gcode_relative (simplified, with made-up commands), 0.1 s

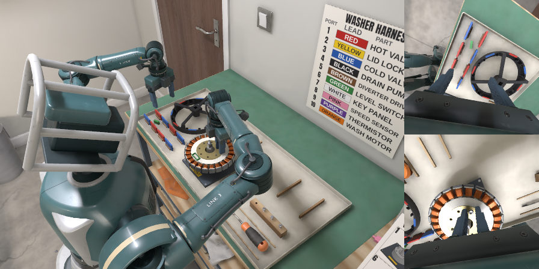R 454 90 98, 0 1 -100, -20 -98 -1, 18. L 403 409 154, -1 -1 -100, 97 25 -1, 80. Base. Camera 19 -561 878, 36 65 -67, 83 -55 -7

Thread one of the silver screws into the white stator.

T1 G91 G1 X-0.4 Y0.0 Z0.1 A0.3 B-0.1 C12.7 S17.6
